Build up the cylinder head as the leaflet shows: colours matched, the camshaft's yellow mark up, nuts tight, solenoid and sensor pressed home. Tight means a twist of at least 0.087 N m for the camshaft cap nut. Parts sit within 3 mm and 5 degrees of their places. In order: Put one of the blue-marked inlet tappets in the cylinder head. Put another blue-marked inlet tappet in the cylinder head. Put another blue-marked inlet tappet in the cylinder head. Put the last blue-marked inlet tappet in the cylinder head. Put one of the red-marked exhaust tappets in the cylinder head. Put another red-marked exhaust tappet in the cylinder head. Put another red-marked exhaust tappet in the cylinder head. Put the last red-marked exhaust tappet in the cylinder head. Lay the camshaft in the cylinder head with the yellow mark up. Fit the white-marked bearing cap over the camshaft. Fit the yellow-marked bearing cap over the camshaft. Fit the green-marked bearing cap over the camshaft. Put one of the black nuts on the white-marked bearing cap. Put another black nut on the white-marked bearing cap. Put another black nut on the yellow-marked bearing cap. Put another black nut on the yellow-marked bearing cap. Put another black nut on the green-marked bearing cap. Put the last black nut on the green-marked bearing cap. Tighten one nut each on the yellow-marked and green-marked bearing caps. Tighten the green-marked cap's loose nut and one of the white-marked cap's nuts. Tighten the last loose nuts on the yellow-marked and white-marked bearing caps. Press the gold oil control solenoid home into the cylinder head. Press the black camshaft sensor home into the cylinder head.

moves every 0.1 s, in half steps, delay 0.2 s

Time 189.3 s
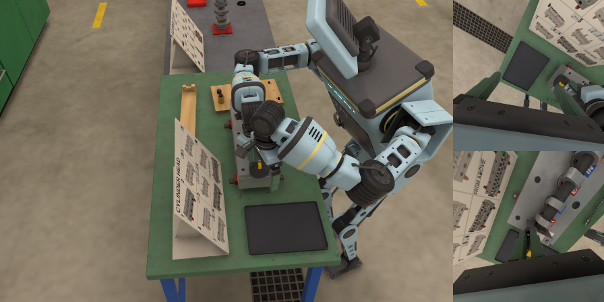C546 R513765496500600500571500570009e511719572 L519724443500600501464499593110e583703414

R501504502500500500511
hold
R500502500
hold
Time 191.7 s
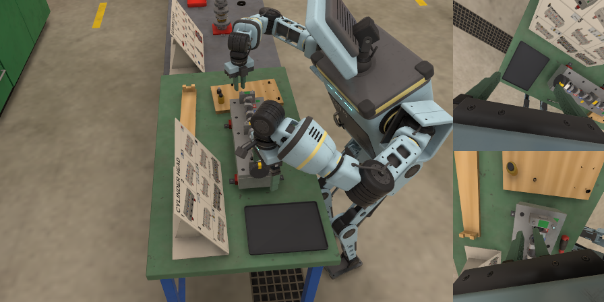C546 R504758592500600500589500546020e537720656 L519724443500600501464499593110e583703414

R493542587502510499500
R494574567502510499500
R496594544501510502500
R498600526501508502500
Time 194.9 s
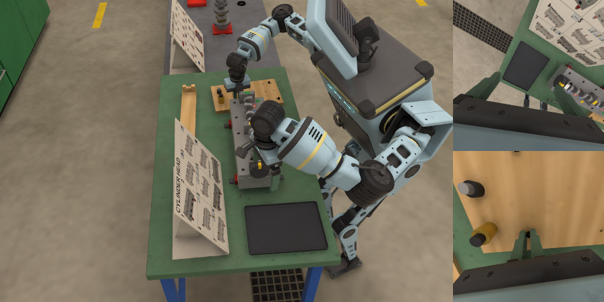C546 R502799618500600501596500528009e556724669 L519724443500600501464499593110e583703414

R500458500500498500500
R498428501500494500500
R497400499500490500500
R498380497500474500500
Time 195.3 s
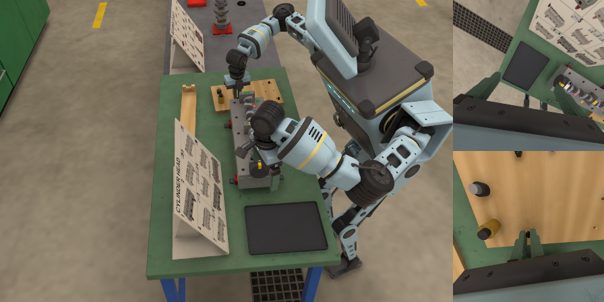C546 R502793618500600501596500529009e556723669 L519724443500600501464499593110e583703414

R500370493499456498500
R504378478499448498500
R505394458502446499500
R510428433502448499500
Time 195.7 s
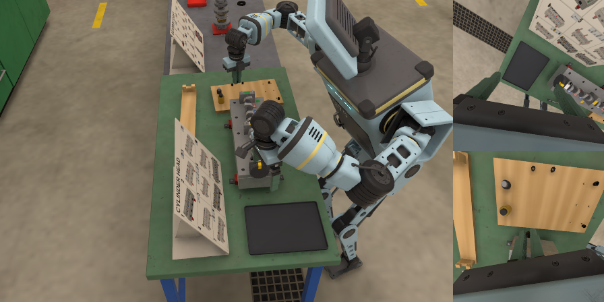C546 R502771618499600500589500546009e558721670 L519724443500600501464499593110e583703414

R515458408499448498500
R521482385499446498500e421500450
R524496373500442500500e412498434
R525500368500438500500
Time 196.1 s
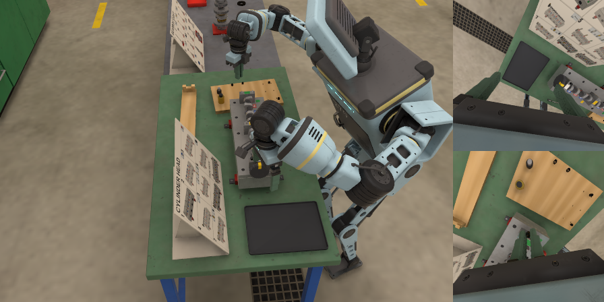C546 R505754601500600500561500579009e547721664 L519724443500600501464499593110e583703414

R526502367499438498500
R526502367499440498500
R525500368497440499500e425488391
R525500368497440499500e437476391
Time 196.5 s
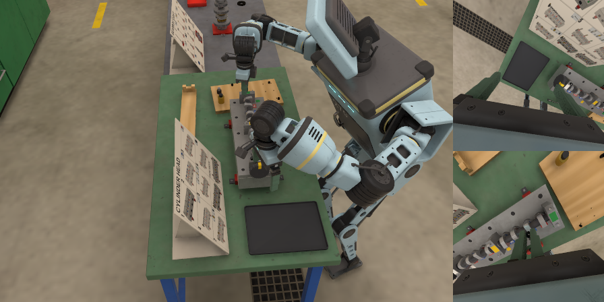C546 R510754573500600501520499598009e528722647 L519724443500600501464499593110e583703414

R525500368498440501500e445476383
R526500370500438500500e456470378
R525500368500438500500e466476371
R523500369498440501500e478484370
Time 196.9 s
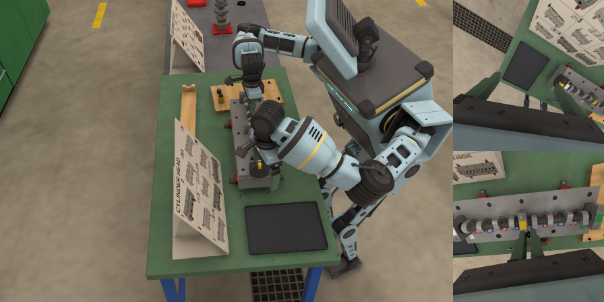C546 R515754545500600501475499597009e514718623 L519724443500600501464499593110e583703414

R523502369498442501500
R522500375498450501500
R520502386498460501500
R516508405498476501500
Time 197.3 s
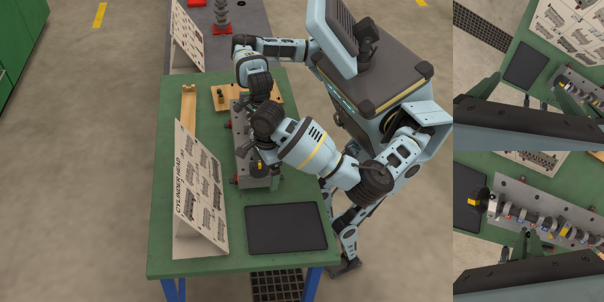C546 R521754517500600502436499577009e509714594 L519724443500600501464499593110e583703414

R511516427497490499500
R504522456
R503524479
R500518493
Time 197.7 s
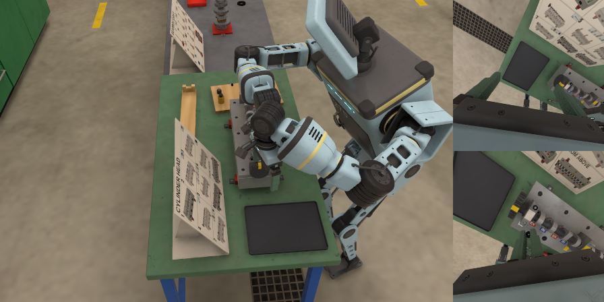C546 R524756498500600501424500565009e511715573 L519724442500600501464499593110e583703414

R499508498
hold
hold
R500502500
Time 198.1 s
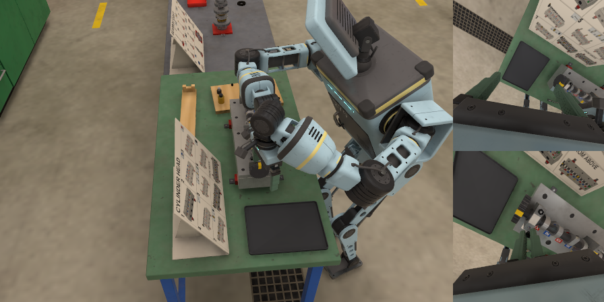C546 R524759497500600500425500566009e511717571 L519724443500600501464499593110e583703414

hold
R500500500
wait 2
R500506500501500502500
R497514499
R500516500
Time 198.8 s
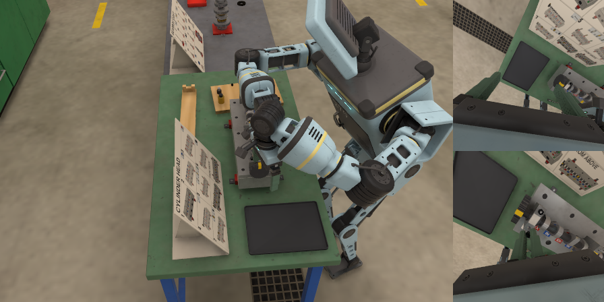C546 R524759497500600500425500566009e511717571 L519724443500600501464499593110e583703414

R500512500
R498510501
R498510501
R500510500
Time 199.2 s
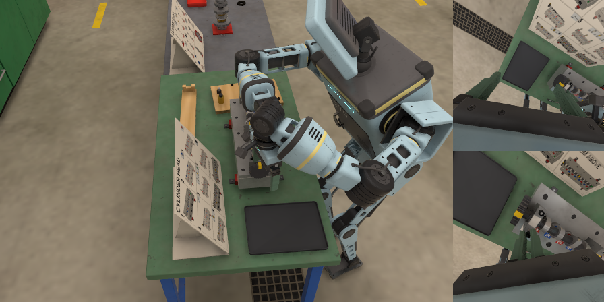C546 R524762497500600501425499566009e511718571 L519724443500600501464499593110e583703414

R500510500
R500508500
R501506502500506500500
R501504502500546500500
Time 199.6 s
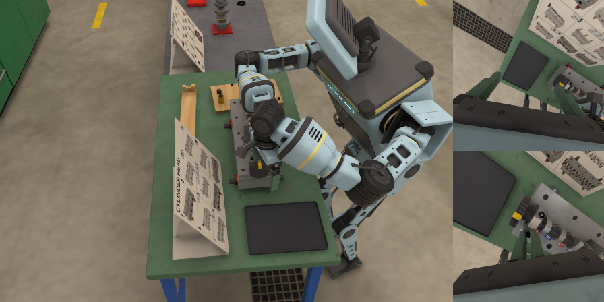C546 R524764497499600501425499566009e511719571 L519724443500600501464499593110e583703414

R501504502500588500500
R501504502500608500500
R501504502500614500500
R501504502500614500500e500492500
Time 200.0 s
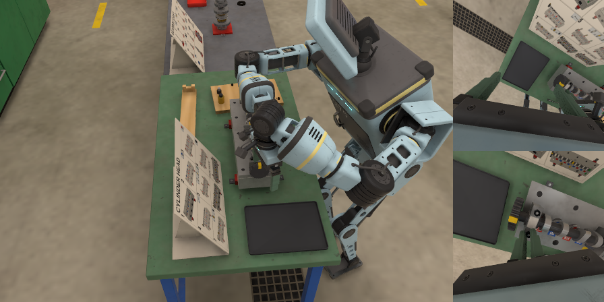C546 R524764496499600501441499581009e511719571 L519724443500600501464499593110e583703414

R501504502500614500500
R501504502500614500500
R501504502500608500500
R500504500500568500500
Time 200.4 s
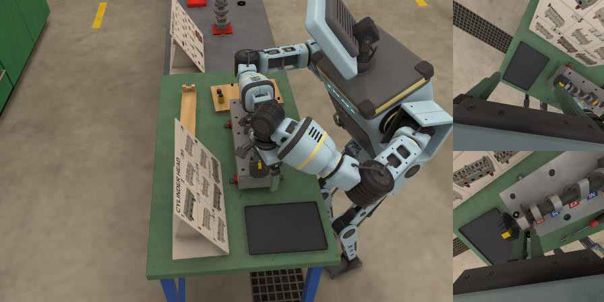C546 R524764497499600501530499595009e511718571 L519724443500600501464499593110e583703414

R500504500500526500500
hold
hold
R500504500500500500511
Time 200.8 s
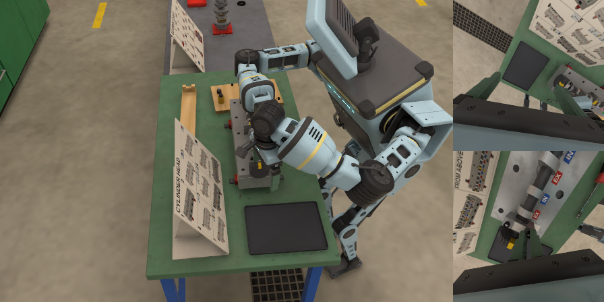C546 R524765497499600501572500569009e511718571 L519724443500600501464499593110e583703414

hold
hold
hold
R500496500
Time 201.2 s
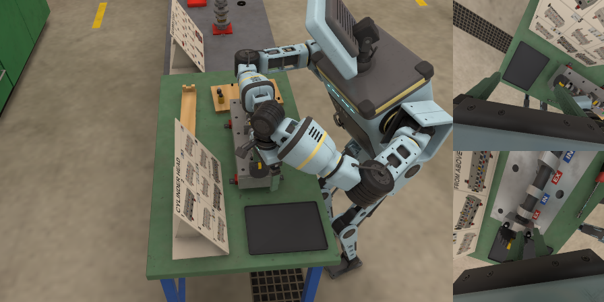C546 R524765497499600501573500569020e511718571 L519724443500600501464499593110e583703414

R500484500
R500468500
R500458500
R500454500
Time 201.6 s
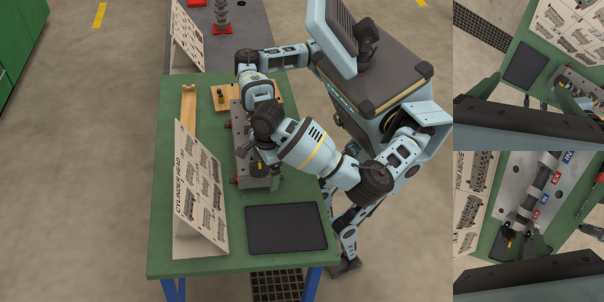C546 R524764497499600501573500569020e511717571 L519724443500600501464499593110e583703414

R500464500
R500478500
R500490500
hold
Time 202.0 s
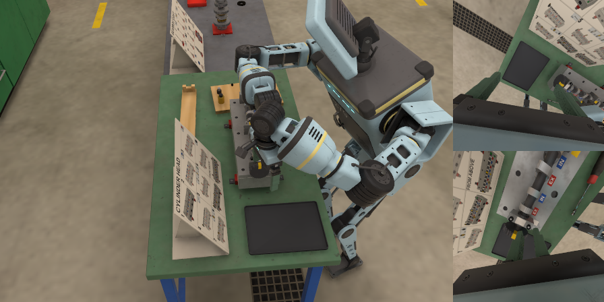C546 R524754497499600501573500569020e512713571 L519724443500600501464499593110e583703414

hold
hold
B499501496
B498503483
B496506465
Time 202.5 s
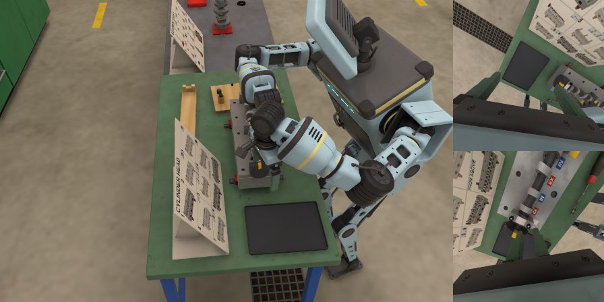C546 R524754497499600501573500569020e512712571 L519724443500600501464499593110e583703414

B494508449
B493509440
B493510437
B493510440
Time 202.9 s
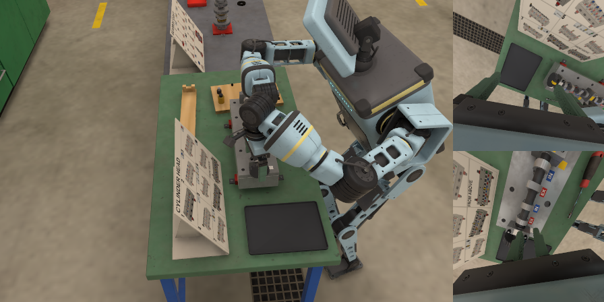C546 R522754507499600501580500560020e517712580 L511724454500600501475499597110e574703417

B494508450
B496505465
B498502483
hold
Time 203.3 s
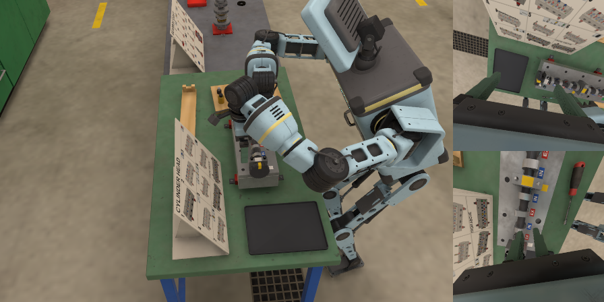C546 R522754523499600501589500546020e530712596 L503724472500600501492499600110e558703426

hold
hold
hold
hold
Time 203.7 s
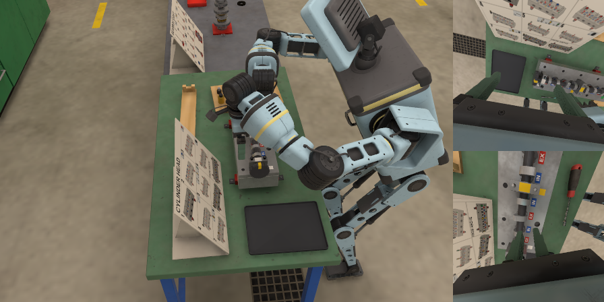C546 R522754524500600501590500545020e533712599 L502724474500600501493499600110e555703428

R498500518
R496502541
R493502572
R490504596500502500500
R487504614500508500500
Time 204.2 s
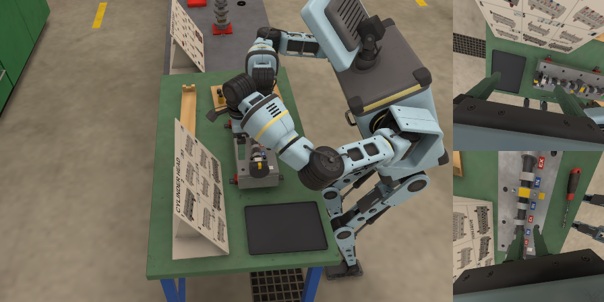C546 R522754528499600501590500545020e533712603 L502724474500600501493499600110e555703428

R487504624500510500500
R486504627502512499500
R486504630501516497500
R486504630499516498500
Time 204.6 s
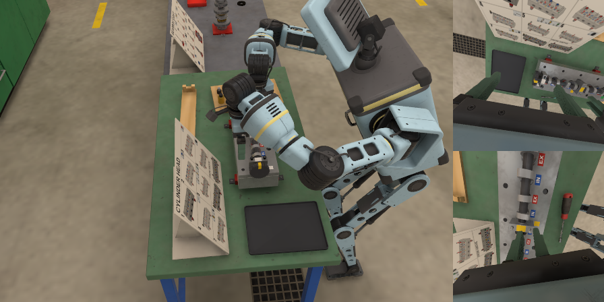C546 R520755548499600501591501541020e537715625 L502724474500600501493499600110e555703428

R486504630500514500500
R488504629503514501500
R486504630503516501500e568504577
R485504628500516500500e570502569
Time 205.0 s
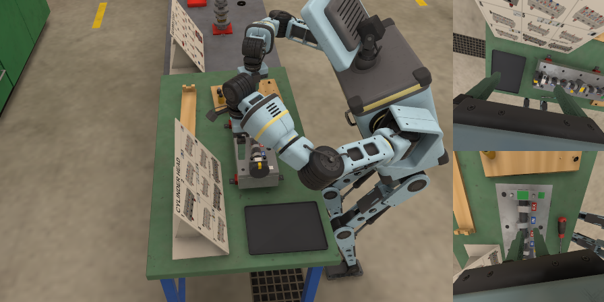C546 R517756576500600500595500531020e549718647 L502724474500600501493499600110e555703428

R486506627500516500500e568500558
R486510630502516499500
R486516630502514499500
R487526624501514502500
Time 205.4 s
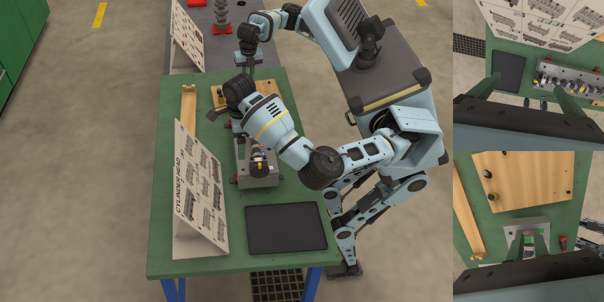C546 R514757607500600500598500519020e564718662 L502724474500600501493499600110e555703428

R487538622501516502500
R487554614503516501500
R490570603502514499500
R492582582500512500500
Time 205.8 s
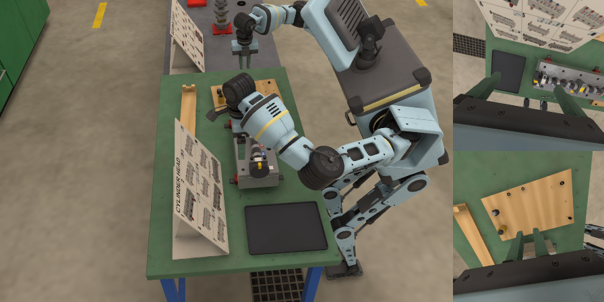C546 R511762634500600500600500508020e577721671 L502724474500600501493499600110e555703428

R496588558501508502500
R497582536501504502500
R498570516
R499548506
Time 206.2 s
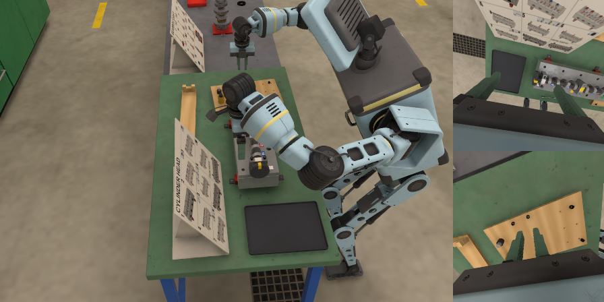C546 R509776651501600500600499499020e582725673 L502724474500600501493499600110e555703428

R500532500
R500518500
R500508500
Re497492499
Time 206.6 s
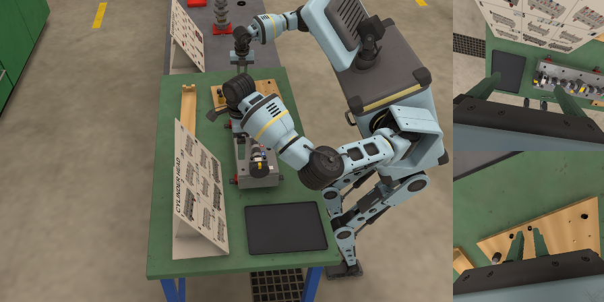C546 R508790654500600500600500498020e583728673 L502724474500600501493499600110e555703428

hold
hold
hold
hold
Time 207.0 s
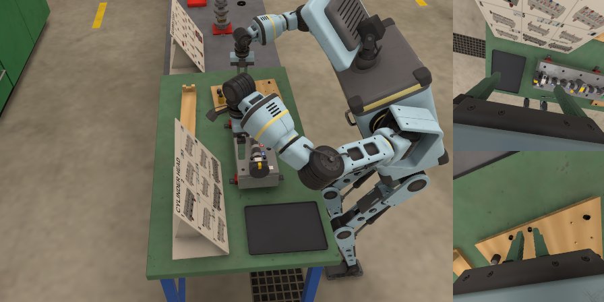C546 R508791655500600501600500498020e582727673 L502724474500600501493499600110e555703428

R502514496500504500500
R503528493
R503534493500504500500
R502532496500506500500
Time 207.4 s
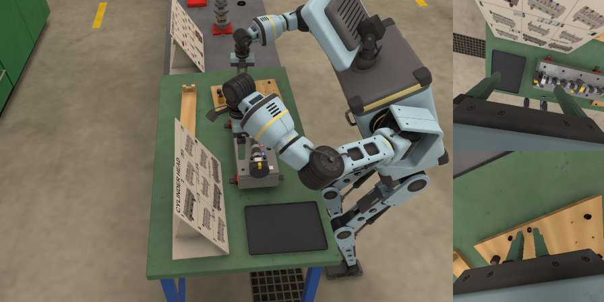C546 R509793654500600501600500496020e582727673 L502724474500600501493499600110e555703428

R501522497
R500514500
R500506500
R500502500
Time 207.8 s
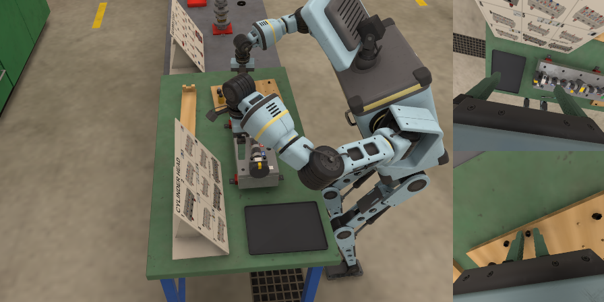C546 R509799653500600501600500494020e582729673 L502724474500600501493499600110e555703428

hold
hold
R500500500500502500480
hold
R500500500500500500500
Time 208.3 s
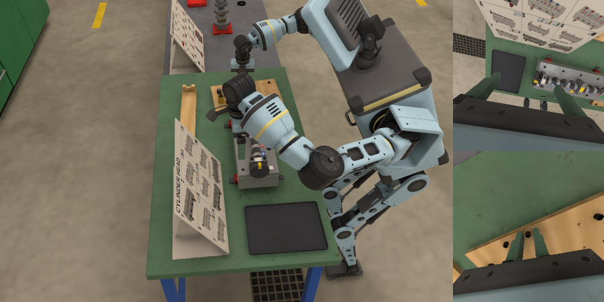C546 R509800653500600501600500494020e582729673 L502724474500600501493499600110e555703428

hold
R500490500
R500472500
R499442498500496500500
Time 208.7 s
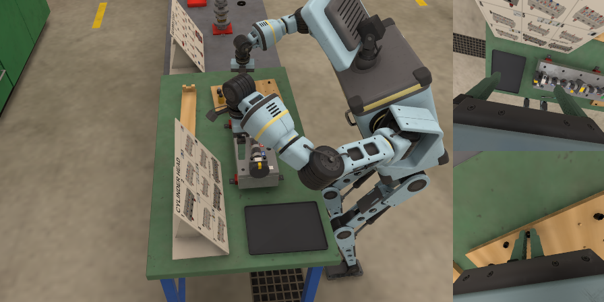C546 R509800653500600501600500493009e582729673 L502724474500600501493499600110e555703428

R499414498500492500500
R498392487500478500500
R498382468499458498500
R498388443501442497500
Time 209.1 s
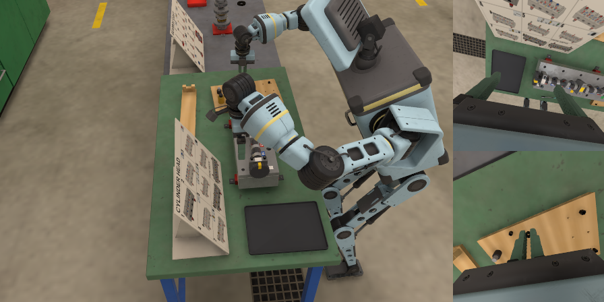C546 R509788653500600501600500496009e583727673 L502724474500600501493499600110e555703428

R499402419502434499500e466474485
R500420396500432500500
R499440380499434498500
R499460373499434498500
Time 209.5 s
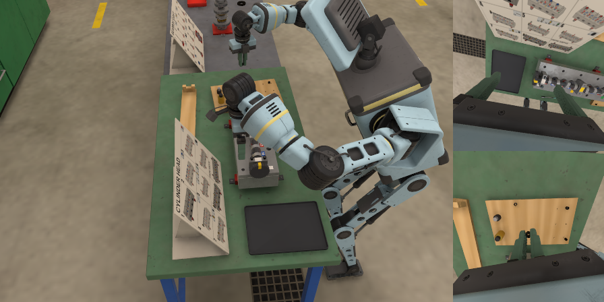C546 R509762639499600501591500540009e579722672 L502724474500600501493499600110e555703428

R500476367499432498500
R501486369499434498500e431488447
R500494367499434498500e432486442
R501498365498432501500
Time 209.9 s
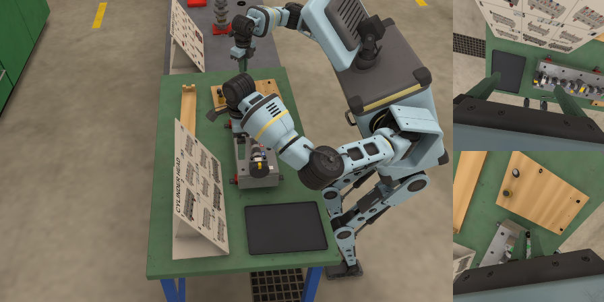C546 R509754612500600501561499579009e566719664 L502724474500600501493499600110e555703428

R502500366498434501500
R501502369500434500500
R499500369500434500500
R501500372500440500500
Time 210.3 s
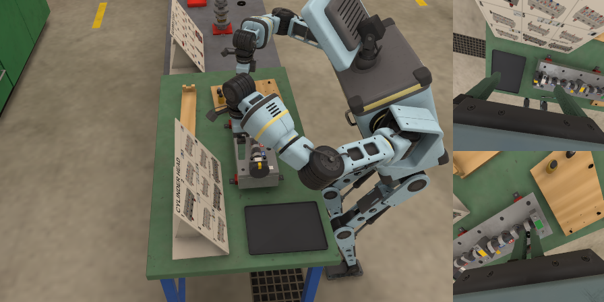C546 R509754583500600501515499599009e551717649 L502724474500600501493499600110e555703428

R501500379498448501500
R502502395498462501500
R501504415500480500500e475490427
R500508435500492500500
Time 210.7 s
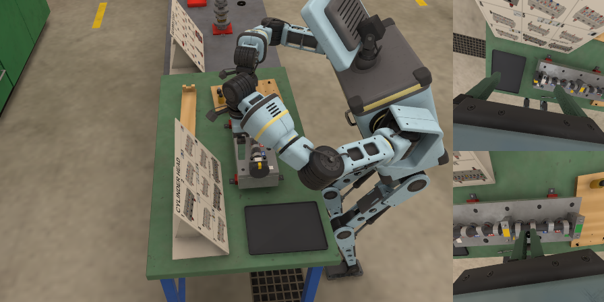C546 R509754557500600501473499596009e538717628 L502724474500600501493499600110e555703428

R499510460
R501512480
R500508493
R499504498
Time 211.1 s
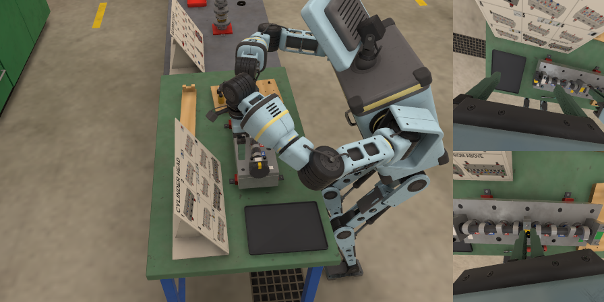C546 R510756545500600501467499595009e534716616 L502724474500600501493499600110e555703428

hold
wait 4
R500510500
R503520501
R503524501
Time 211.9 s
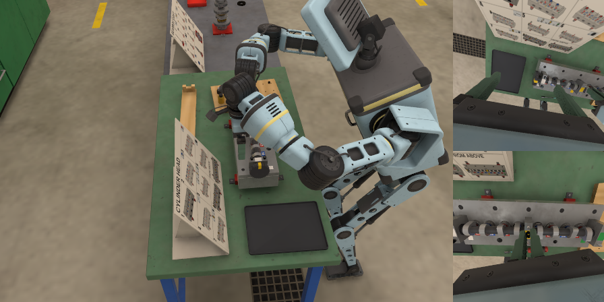C546 R510757544500600501468499595009e534716615 L502724474500600501493499600110e555703428

R500520500
R498516501
R500512500
R500510500498500501500
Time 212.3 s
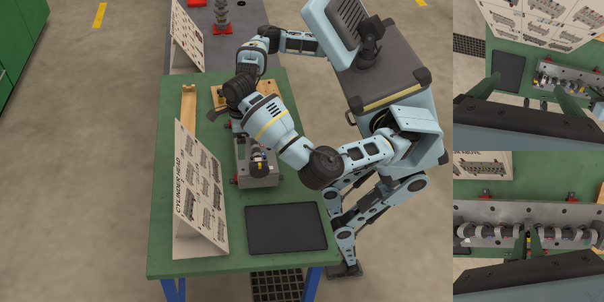C546 R510761544500600501468499595009e534719616 L502724474500600501493499600110e555703428

R500510500
R500510500
R500510500
R500508500
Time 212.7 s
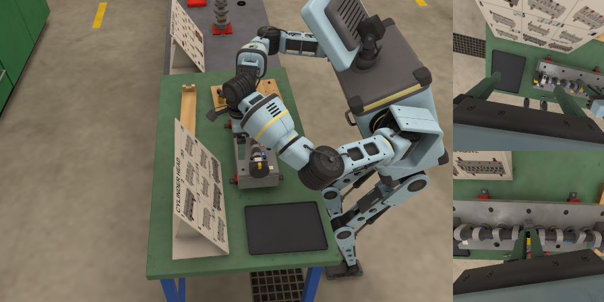C546 R510763544500600500468500595009e534720616 L502724474500600501493499600110e555703428

R500506500500508500500
R500504500500546500500
R500504500499588498500
R501504502499610498500
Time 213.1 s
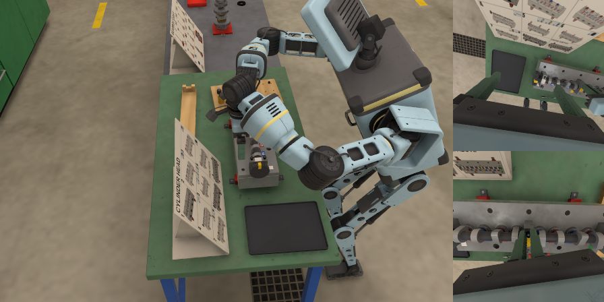C546 R510765544499600500470500595009e534721616 L502724474500600501493499600110e555703428

R501504502499614498500
R501504502501614497500
R501504502501614497500e500494500
R501502502500614500500
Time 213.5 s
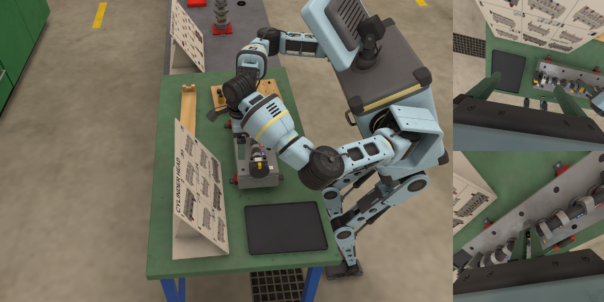C546 R510765544500600500540500592009e534721616 L502724474500600501493499600110e555703428

R501502502500606500500
R501502502500568500500
hold
hold
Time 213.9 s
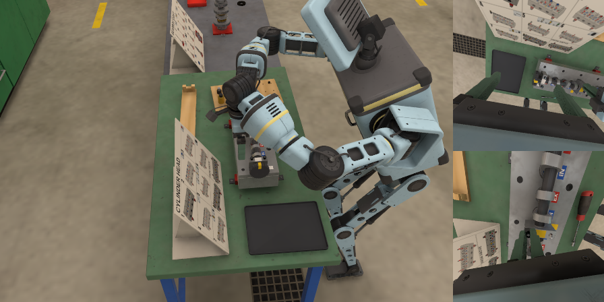C546 R510765544500600500594500533009e534720616 L502724474500600501493499600110e555703428

hold
R501502502502500499511
hold
hold
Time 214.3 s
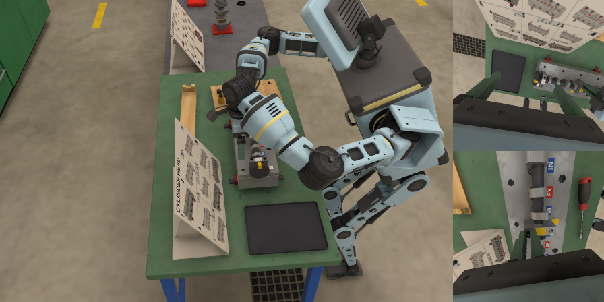C546 R510765544499600500597501523009e534720616 L502724474500600501493499600110e555703428

hold
R499492503
R498476508
R496466529
R492468560
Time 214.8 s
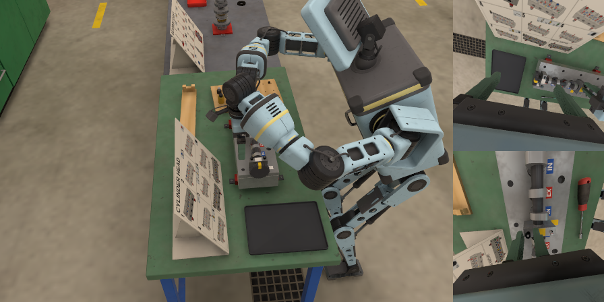C546 R510765544500600501597500522020e534720616 L502724474500600501493499600110e555703428

R488478590499496498500
R485490614500492500500
R486498623500490500500
R485500625500488500500
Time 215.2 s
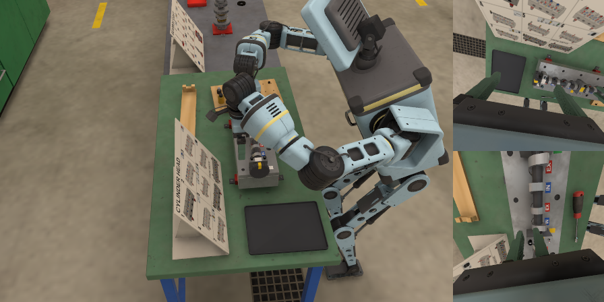C546 R508758556500600501597500524020e537718626 L502724474500600501493499600110e555703428

R484500627500486500500
R483500625502486499500
R484500627502488499500
R484502627501488502500e556498561
